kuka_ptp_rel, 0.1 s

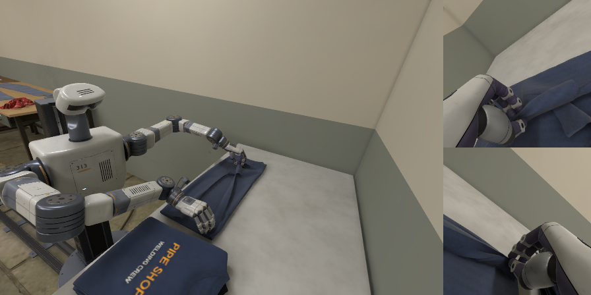R joints 99 -2 -105 93 -155 80 -77, 604 155 31, 56 8 -82, 81 12 57, 0, tips 18 48 120, 23 61 126, 4 56 125, -13 51 122, -28 53 110. L joints 84 108 -82 110 59 -44 42, 456 623 40, 29 15 -94, -85 -41 -33, 4, tips 15 -39 123, 21 -58 124, 4 -59 124, -13 -54 122, -28 -56 109. Torso joints 468. Base. Camera 927 -287 615, -50 75 -42, 81 59 8

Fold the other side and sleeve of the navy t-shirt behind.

R: PTP_REL {A1 0.02, A2 0.07, A3 0.00, A4 -0.12, A5 0.00, A6 -0.18, A7 -0.07}
L: PTP_REL {A1 -0.07, A2 -0.56, A3 0.12, A4 -0.54, A5 -0.02, A6 -0.07, A7 -0.03}
L: GRIP(0.0)
